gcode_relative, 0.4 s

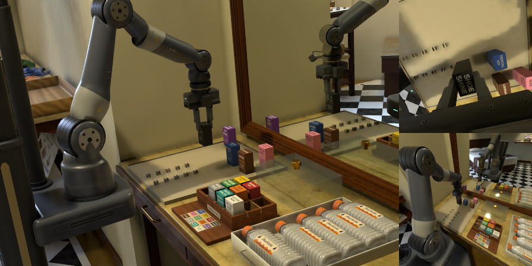R 488 56 162, 0 1 -100, 100 -7 0, 32. Base. Camera -308 -1479 700, 43 85 -31, 87 -48 -10

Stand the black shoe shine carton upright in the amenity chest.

G91 G1 X-16.3 Y-109.9 Z-0.5 A0.0 B-0.3 C0.0 S27.5
